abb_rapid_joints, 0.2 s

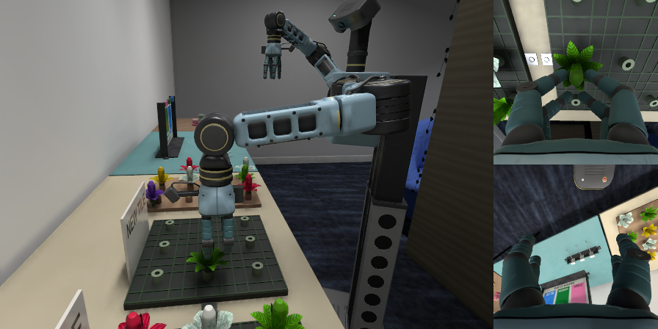R joints 140 47 -101 99 129 -110 -34, 382 -199 392, 0 0 -100, 0 100 0, 112, tips 19 -66 131, 19 66 131, -19 66 131, -19 -66 131. L joints 82 105 -91 85 -88 81 -85, 299 640 74, 0 1 -100, 42 -91 -1, 23, tips 19 20 131, 19 -19 131, -19 -12 129, -19 12 129. Torso joints 767. Base. Camera 115 1070 388, 27 -91 -30, -96 -29 2
T_ROB_R: MoveAbsJ [140.5,47.3,-100.8,99.2,128.8,-110.4,-34.2], vmax, fine, tool0;
T_ROB_R: g_MoveTo 111.7;
T_ROB_R: Set_thumb [18.6,-65.9,131.1];
T_ROB_R: Set_index [18.6,65.7,131.2];
T_ROB_R: Set_middle [-18.6,65.7,131.2];
T_ROB_R: Set_ring [-18.6,-65.7,131.2];
T_ROB_L: MoveAbsJ [82.3,105.2,-91.5,85.4,-87.7,81.3,-85.1], vmax, fine, tool0;
T_ROB_L: g_MoveTo 22.6;
T_ROB_L: Set_thumb [18.6,20.0,130.9];
T_ROB_L: Set_index [18.6,-18.8,131.0];
T_ROB_L: Set_middle [-18.6,-12.0,128.8];
T_ROB_L: Set_ring [-18.6,11.9,128.8];
Set_torso [766.7];
Set_base [0.0,0.0,0.0];

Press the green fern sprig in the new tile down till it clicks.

T_ROB_R: MoveAbsJ [140.6,47.4,-100.8,99.4,128.8,-110.5,-34.2], vmax, fine, tool0;
T_ROB_R: Set_thumb [18.6,-65.8,131.2];
T_ROB_L: MoveAbsJ [82.9,105.8,-88.6,86.2,-88.2,84.7,-84.8], vmax, fine, tool0;
T_ROB_L: g_MoveTo 29.3;
T_ROB_L: Set_thumb [18.6,22.0,131.0];
T_ROB_L: Set_index [18.6,-23.4,131.0];
T_ROB_L: Set_middle [-18.6,-22.0,130.8];
T_ROB_L: Set_ring [-18.6,22.0,130.8];
